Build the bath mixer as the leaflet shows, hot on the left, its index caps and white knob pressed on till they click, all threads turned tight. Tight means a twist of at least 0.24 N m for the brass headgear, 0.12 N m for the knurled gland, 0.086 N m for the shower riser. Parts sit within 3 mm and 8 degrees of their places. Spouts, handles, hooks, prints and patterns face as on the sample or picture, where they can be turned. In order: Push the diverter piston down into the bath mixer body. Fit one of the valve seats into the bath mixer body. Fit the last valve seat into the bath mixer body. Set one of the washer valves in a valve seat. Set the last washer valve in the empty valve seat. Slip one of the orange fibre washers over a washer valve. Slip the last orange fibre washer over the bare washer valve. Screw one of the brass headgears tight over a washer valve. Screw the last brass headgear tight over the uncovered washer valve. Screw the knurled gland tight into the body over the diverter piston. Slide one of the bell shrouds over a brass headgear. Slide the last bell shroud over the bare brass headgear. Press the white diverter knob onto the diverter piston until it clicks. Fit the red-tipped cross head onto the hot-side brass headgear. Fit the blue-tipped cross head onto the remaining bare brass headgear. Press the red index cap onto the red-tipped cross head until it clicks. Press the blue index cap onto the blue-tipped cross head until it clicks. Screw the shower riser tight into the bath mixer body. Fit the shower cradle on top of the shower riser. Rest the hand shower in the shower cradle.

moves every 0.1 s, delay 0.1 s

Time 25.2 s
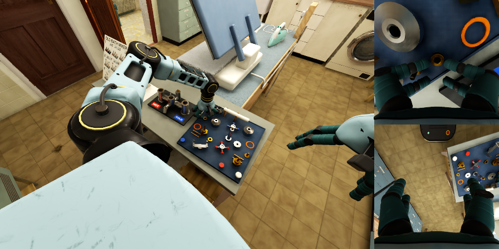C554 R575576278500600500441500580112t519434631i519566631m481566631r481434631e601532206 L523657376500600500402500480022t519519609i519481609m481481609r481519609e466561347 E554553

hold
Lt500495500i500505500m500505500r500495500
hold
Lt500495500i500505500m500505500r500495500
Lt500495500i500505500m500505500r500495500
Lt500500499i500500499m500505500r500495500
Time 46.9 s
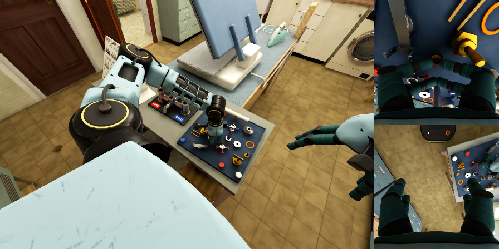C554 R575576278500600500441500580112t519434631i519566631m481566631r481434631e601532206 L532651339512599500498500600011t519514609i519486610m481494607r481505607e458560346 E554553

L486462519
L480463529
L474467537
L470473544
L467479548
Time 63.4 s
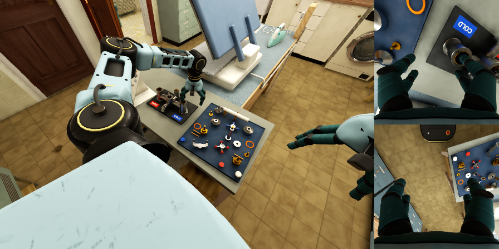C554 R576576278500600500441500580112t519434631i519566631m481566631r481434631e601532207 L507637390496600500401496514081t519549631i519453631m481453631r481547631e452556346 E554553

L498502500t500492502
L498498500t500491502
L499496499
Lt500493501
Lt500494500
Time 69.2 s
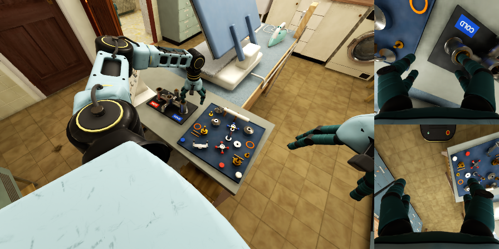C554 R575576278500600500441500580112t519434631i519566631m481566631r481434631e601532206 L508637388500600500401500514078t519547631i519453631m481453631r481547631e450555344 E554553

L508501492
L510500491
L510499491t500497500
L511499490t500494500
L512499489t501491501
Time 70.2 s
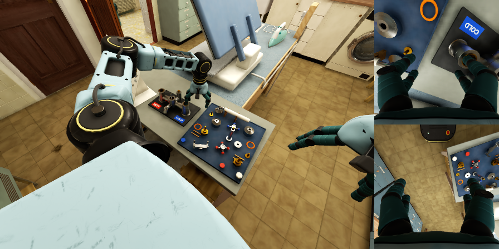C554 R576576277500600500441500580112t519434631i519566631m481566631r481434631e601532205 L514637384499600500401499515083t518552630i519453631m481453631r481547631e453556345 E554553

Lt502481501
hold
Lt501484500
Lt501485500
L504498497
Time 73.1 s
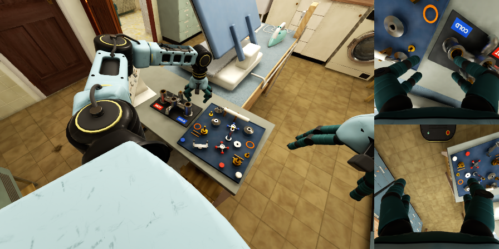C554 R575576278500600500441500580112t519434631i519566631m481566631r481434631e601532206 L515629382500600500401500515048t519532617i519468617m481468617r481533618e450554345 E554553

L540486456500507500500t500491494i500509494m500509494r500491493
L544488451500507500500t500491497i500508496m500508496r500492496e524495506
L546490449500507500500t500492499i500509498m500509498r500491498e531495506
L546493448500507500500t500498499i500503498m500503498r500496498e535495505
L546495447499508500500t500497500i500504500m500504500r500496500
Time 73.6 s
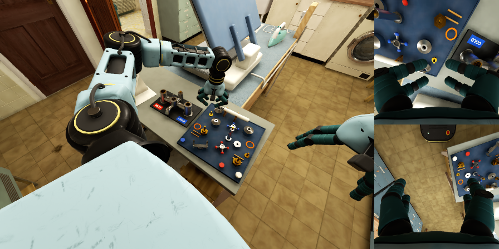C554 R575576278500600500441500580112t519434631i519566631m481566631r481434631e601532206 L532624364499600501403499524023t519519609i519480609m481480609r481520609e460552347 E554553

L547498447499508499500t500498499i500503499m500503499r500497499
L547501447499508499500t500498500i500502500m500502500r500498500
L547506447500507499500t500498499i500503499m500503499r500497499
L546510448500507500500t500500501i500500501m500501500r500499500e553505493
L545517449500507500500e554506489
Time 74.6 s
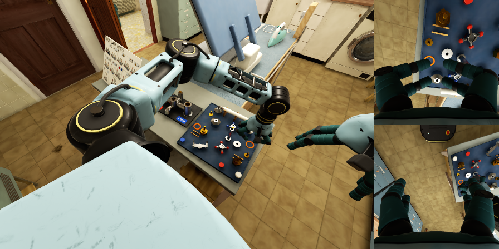C554 R575576278500600500441500580112t519434631i519566631m481566631r481434631e600531206 L567635326499600501410499543018t519517610i519483609m481483609r481517608e496557342 E554553

L503535494
L500526498
L499515500
L499507500
hold
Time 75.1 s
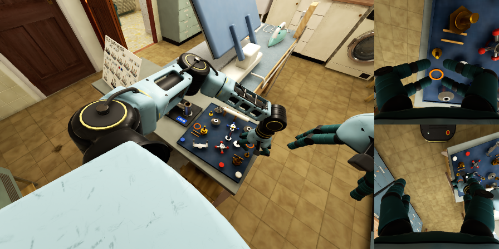C554 R575576278500600500441500580112t519434631i519566631m481566631r481434631e600531206 L570649322499600500411499545018t519517610i519483609m481483609r481517608e501565338 E554553

hold
hold
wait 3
L499507499
L500514499
L500517499
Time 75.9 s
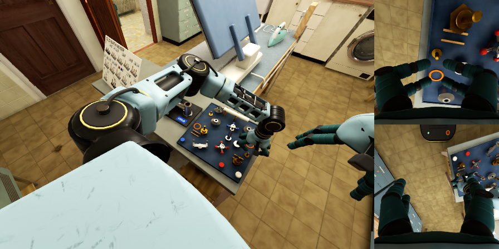C554 R575576278500600500441500580112t519434631i519566631m481566631r481434631e600531206 L570650322500600500411500545018t519517610i519483609m481483609r481517608e502566338 E554553

L500514500
L499509499
hold
L499501499
hold
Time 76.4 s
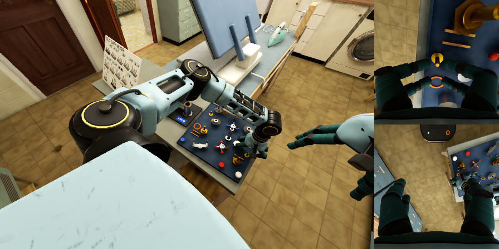C554 R575576278500600500441500580112t519434631i519566631m481566631r481434631e600531206 L570655322500600500411499545018t519517610i519483609m481483609r481517608e502568337 E554553

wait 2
Lt500495500i500505500m500505501r500496501
hold
Lt500494499i500505499m500505500r500495500
Lt500494500i500505500m500505500r500495500
Lt500495500i500505500m500505500r500495500
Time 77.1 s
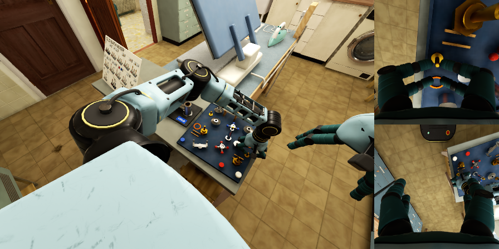C554 R575576278500600500441500580112t519434631i519566631m481566631r481434631e600531206 L570655322500600501411500545009t519513609i519487609m481488609r481513609e502568337 E554553

Lt500495500i500505500m500505500r500495500
Lt500501500i500500499m500505500r500495500
Lt500501499i500499499m500504500r500495500
Lt500497497i500504497m500502498r500499498
Li500505497m500502497r500499497
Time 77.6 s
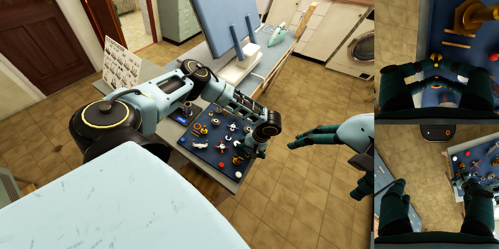C554 R575576278500600500441500580112t519434631i519566631m481566631r481434631e600531206 L570655322500600500411500545006t519510610i519489610m481493610r481507609e502568337 E554553

Lr500499497
Lt500497499
hold
hold
L499493500
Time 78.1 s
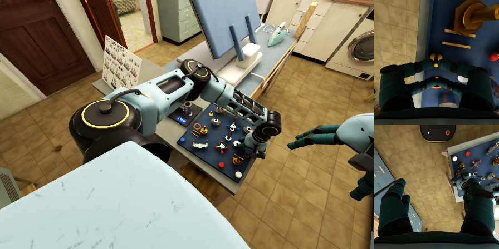C554 R575576278500600500441500580112t519434631i519566631m481566631r481434631e600531206 L570655322500600501411500545003t519509609i519489609m481494608r481507608e502568337 E554553

L499485500
L497475501e495485506
L494468503
L488461509
L481457515
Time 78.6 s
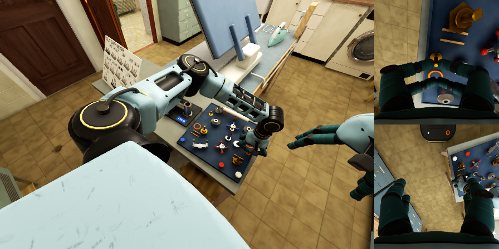C554 R575576278500600500441500580112t519434631i519566631m481566631r481434631e600531206 L569647323500600501411500545003t519509609i519489609m481494608r481507608e499562340 E554553

L472456522
L465458529
L458463535
L454469538e449483512
L452475540
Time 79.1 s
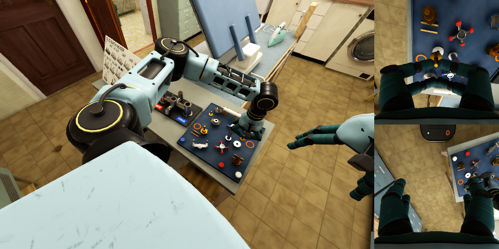C554 R575576278500600500441500580112t519434631i519566631m481566631r481434631e600531206 L556630334501600501411500545003t519509609i519489609m481494608r481507608e480554347 E554553

L451480542
L450484542
L449488543
L448490543
L448493543
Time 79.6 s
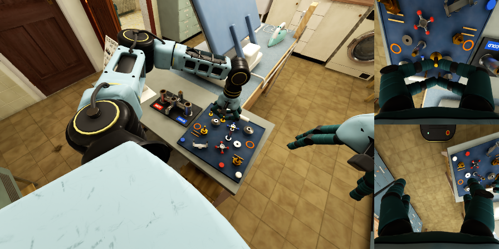C554 R575576278500600500441500580112t519434631i519566631m481566631r481434631e600531206 L538623350501600500411500545003t519509609i519489609m481494608r481507608e463552347 E554553

L448495543
L448496543
L448498543
L448499543
L448501543
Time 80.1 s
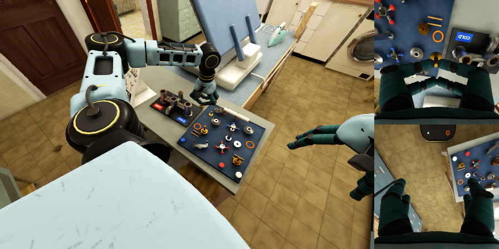C554 R575576278500600500441500580112t519434631i519566631m481566631r481434631e601532206 L514621371500600500411500545003t519509609i519489609m481494608r481507608e443553342 E554553

L449503543
L449504543
L449506543
L449507543
L449509542
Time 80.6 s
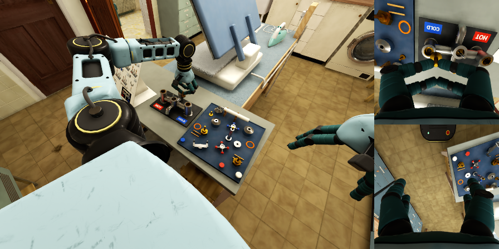C554 R576576278500600500441500580112t519434631i519566631m481566631r481434631e601532206 L492623389500600500411500545003t519509609i519489609m481494608r481507608e436553339 E554553

L451511541
L454513538
L461514533
L467514527
L477514519
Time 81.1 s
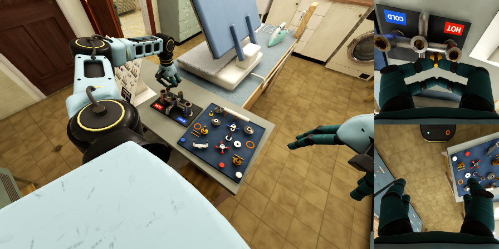C554 R576576278500600500441500580112t519434631i519566631m481566631r481434631e601532206 L473628406500600499411501545003t519509609i519489609m481494608r481507608e439554340 E554553

L485513512e512501507
L492509506
hold
hold
hold
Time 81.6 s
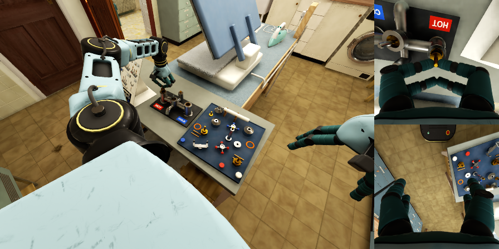C554 R576577278500600500441500580112t519434631i519566631m481566631r481434631e601532206 L468633410500600500411500545003t519509609i519489609m481494608r481507608e442555341 E554553

hold
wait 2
L500503498
L499508499
L499513499
L499515499
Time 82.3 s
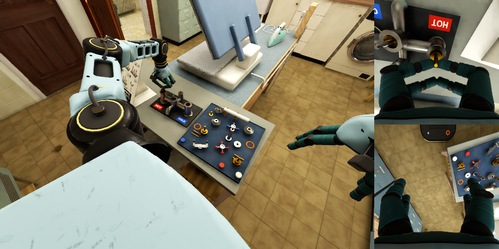C554 R576576278500600500441500580112t519434631i519566631m481566631r481434631e601532206 L468635411500600500411500545003t519509609i519489609m481494608r481507608e443555342 E554553

L500513498
L500511498
hold
hold
hold
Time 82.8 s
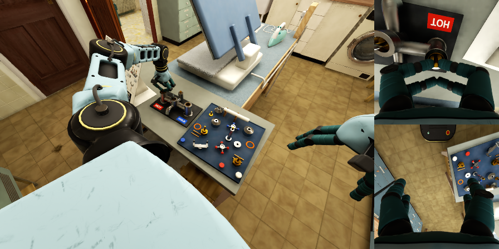C554 R576576278500600500441500580112t519434631i519566631m481566631r481434631e601532206 L468640411500600500411500545003t519509609i519489609m481494608r481507608e445557343 E554553

hold
L500500499i500503499
Lt500499500i500501500m500501500r500499500
Lt500501500i500499500m500499500r500501500
Lt500504500i500497500m500496500r500504500
Lt500506500i500495500m500494500r500506500
Lt500509499i500491499m500491500r500508500
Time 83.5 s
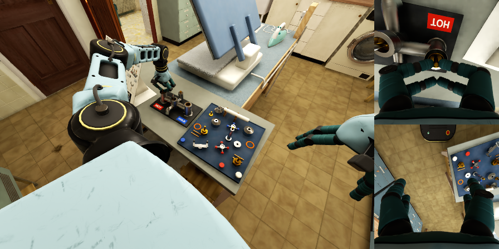C554 R576577278500600500441500580112t519434631i519566631m481566631r481434631e601532206 L468640411500600500411500545008t519511609i519487609m481491608r481510608e445557343 E554553

Lt500509500i500491500m500492501r500507501
Li500491501
Lt500502501i500497501
Lt500499500i500502500
Lt500498500i500504500
L500498498t500498500i500504500
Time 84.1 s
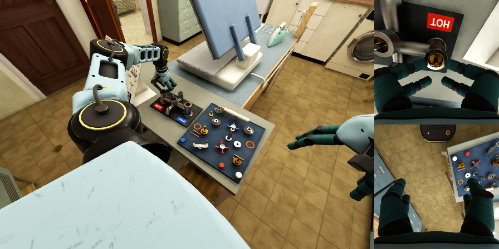C554 R576576278500600500441500580112t519434631i519566631m481566631r481434631e601532206 L468640411500600500411500545023t519519609i519480609m481483609r481517609e445557343 E554553

hold
hold
hold
L500491498
L502483498500498500500
L509477494500491500500
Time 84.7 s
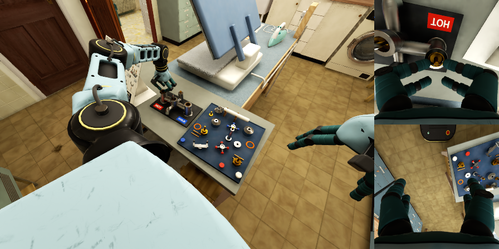C554 R576577278500600500441500580112t519434631i519566631m481566631r481434631e601532206 L468639411500600500410500545018t519517609i519483609m481483609r481517609e445557342 E554553

L519477490500483500500
L531483484500473500500
L541489481500465500500
L547496478500460499500
L550500476500458499500
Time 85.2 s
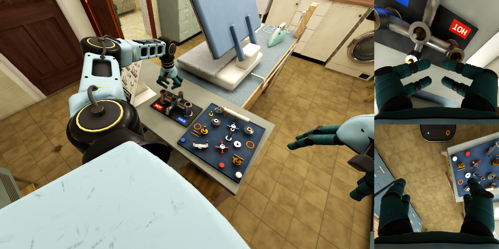C554 R576576278500600500441500580112t519434631i519566631m481566631r481434631e601532206 L481632405499600501400499507018t519517609i519483609m481483609r481517609e443555342 E554553

L549504474499457499500
L549507473499456499500e519500508
L549510472500456499500e521499508
L550511472500456500500
L550513471500457500500
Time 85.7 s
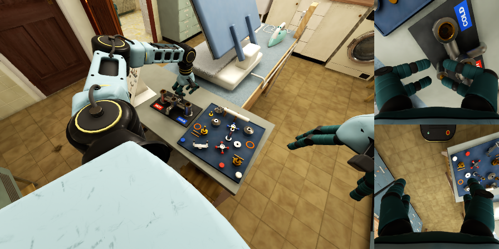C554 R576576278500600500441500580112t519434631i519566631m481566631r481434631e601532206 L500635396500600500412500452018t519517609i519483609m481483609r481517609e448554344 E554553

L550515471500457500500
L548518471500459499500
L545520473500461499500
L539520476500467499500
L532521480500473499500
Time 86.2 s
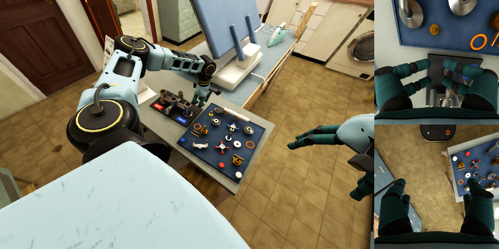C554 R575576278500600500441500580112t519434631i519566631m481566631r481434631e601531206 L522643384499600500459500409018t519517609i519483609m481483609r481517609e462557347 E554553

L522519486500482499500
L514516490500489499500
L506510495500494499500
hold
hold
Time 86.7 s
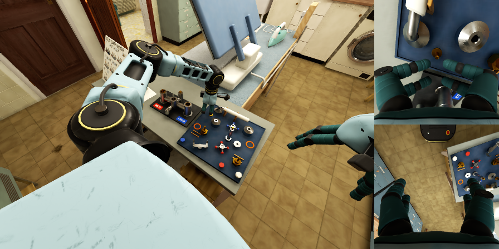C554 R575576278500600500441500580112t519434631i519566631m481566631r481434631e600531206 L528649380500600500476500403018t519517609i519483609m481483609r481517609e468560347 E554553

L500499498
hold
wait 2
L500506499
L499513498
L499517498
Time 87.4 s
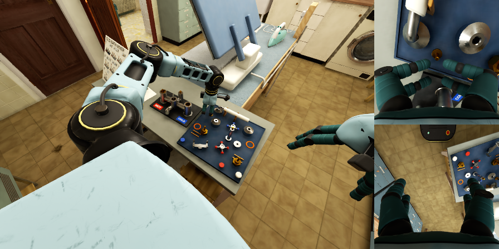C554 R575576278500600500441500580112t519434631i519566631m481566631r481434631e601531206 L528651380500600500476500403018t519517609i519483609m481483609r481517609e469561347 E554553

L500514498e509504499
L500509499
hold
hold
L499499498
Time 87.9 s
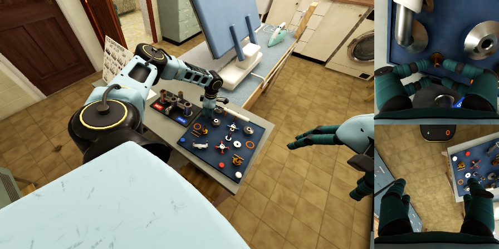C554 R575576278500600500441500580112t519434631i519566631m481566631r481434631e601532206 L528656380500600500476500403018t519517609i519483609m481483609r481517609e471562347 E554553

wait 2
Lt500495500i500505500m500505500r500495500
hold
Lt500495500i500505500m500505500
Lt500495500i500505500m500505500r500495500
Lt500495500i500505500m500505500r500495500
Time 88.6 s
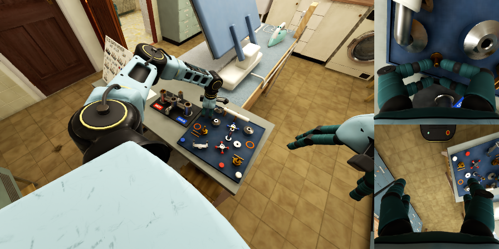C554 R575576278500600500441500580112t519434631i519566631m481566631r481434631e601532206 L528656380500600500476500403009t519513609i519487609m481487609r481513609e470562347 E554553

Lt500495500i500505500m500505500r500495500
Lt500501500i500499500m500505500r500495500
Lt500501499i500499499m500504500r500495500
Lt500497498i500504498m500501499r500499499
Lt500496498i500505497m500502498r500499498
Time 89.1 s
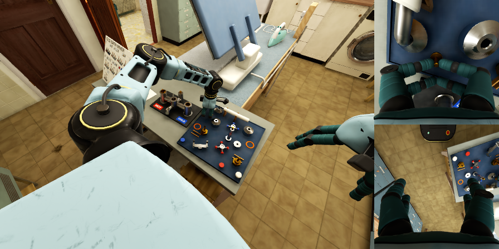C554 R575576278500600500441500580112t519434631i519566631m481566631r481434631e601532206 L528656380500600500476500403006t519511609i519488610m481493610r481507610e470562347 E554553

hold
Lm500502498
hold
hold
L500493499
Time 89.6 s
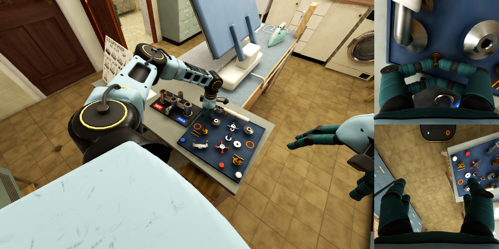C554 R575576278500600500441500580112t519434631i519566631m481566631r481434631e601532206 L528656380500600500476500403003t519509609i519490609m481494608r481507608e470562347 E554553

L499487499
L496480499
L491474499
L482471500
L473469501
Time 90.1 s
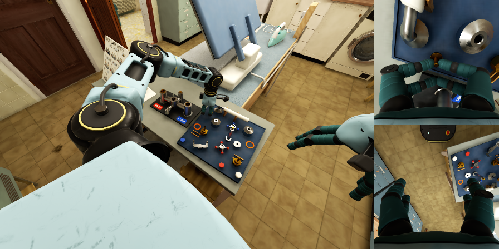C554 R575576278500600500441500580112t519434631i519566631m481566631r481434631e600532206 L527650380500600500476500403003t519509609i519490609m481494608r481507608e467559347 E554553

L462469501500500501500
L455470502
L452473502
L453477502
L458482502
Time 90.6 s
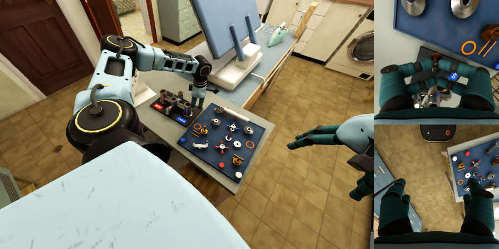C554 R575576278500600500441500580112t519434631i519566631m481566631r481434631e601532206 L510637382500600501476501403003t519509609i519490609m481494608r481507608e447554343 E554553

L464487501
L472492501
L479496500
L488498500
hold
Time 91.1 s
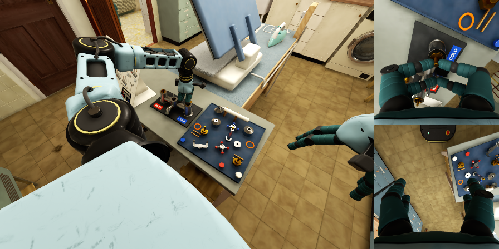C554 R576576278500600500441500580112t519434631i519566631m481566631r481434631e601532206 L497633383500600500476500403003t519509609i519490609m481494608r481507608e438554340 E554553

hold
hold
hold
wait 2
L500504498
L500508498
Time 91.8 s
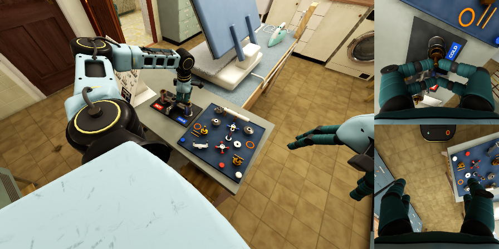C554 R576576278500600500441500580112t519434631i519566631m481566631r481434631e601532206 L496633383500600500476500403003t519509609i519490609m481494608r481507608e437554340 E554553

L499513498
L499514498
L500513498
L500510498
L500506498
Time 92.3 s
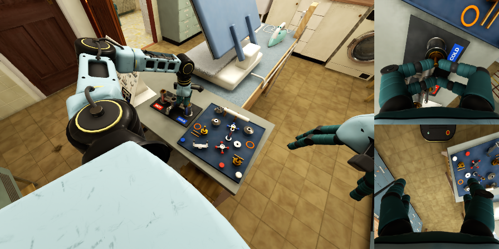C554 R576576278500600500441500580112t519434631i519566631m481566631r481434631e601532206 L496639382500600500476500403003t519509609i519490609m481494608r481507608e439555340 E554553

hold
hold
hold
Lt500498499m500501499
Lt500499500i500501500r500499500
Lt500501500i500499500m500499500r500501500
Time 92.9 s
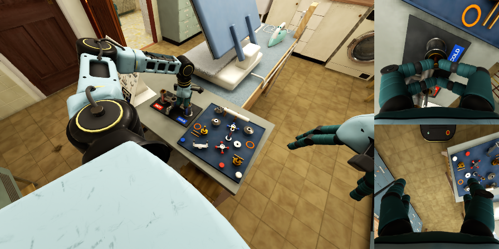C554 R576576278500600500441500580112t519434631i519566631m481566631r481434631e601532206 L496640382500600500476500403004t519509609i519489610m481494608r481507608e439555340 E554553

Lt500503500i500496500m500497500r500504500
Lt500506500i500495500m500494500r500506500
Lt500508499i500492499m500491500r500508500
Li500495499r500507500
Lt500505500i500496500
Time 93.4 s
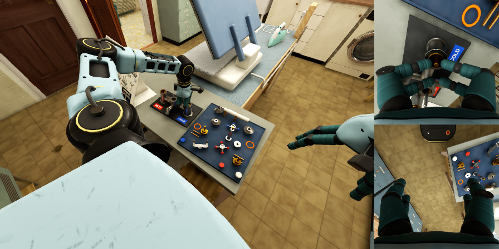C554 R576576278500600500441500580112t519434631i519566631m481566631r481434631e601532206 L496640382500600500476500403018t519517609i519483609m481486609r481514608e439555340 E554553

Lt500501500i500499500
Lt500499500i500501500m500498500
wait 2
L501492498500502500500t500508501i500492501m500491501r500509501
L503486495501506501500
L508484488502517503500r500508501
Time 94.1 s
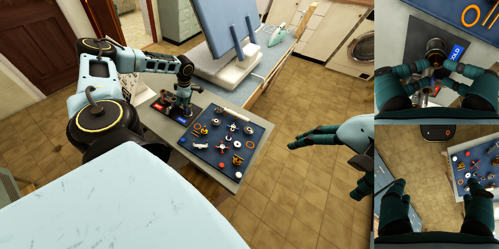C554 R576576278500600500441500580112t519434631i519566631m481566631r481434631e601532206 L497638382499600500473500404028t519523609i519478609m481478609r481522609e439555340 E554553

L515487479503529506500r500504501
L522495471504541508500
L527505465506548509500
L529517464507549508500e521501510
L526527465508546507500
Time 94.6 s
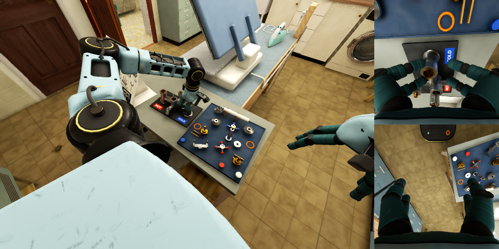C554 R576576278500600500441500580112t519434631i519566631m481566631r481434631e601532206 L505638371491599510426500433034t519525610i519475610m481475610r481526610e443555342 E554553

L520532472506536504500
L514533480504525503500
L508528488502514501500
L504522493501507500500
L501513496
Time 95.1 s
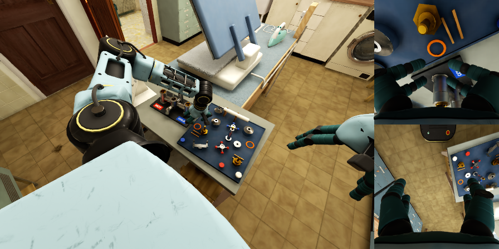C554 R575576278500600500441500580112t519434631i519566631m481566631r481434631e601532206 L511650364492598519407499463034t519525610i519475610m481475610r481526610e451557345 E554553

hold
hold
hold
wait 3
L500506499
L500512499
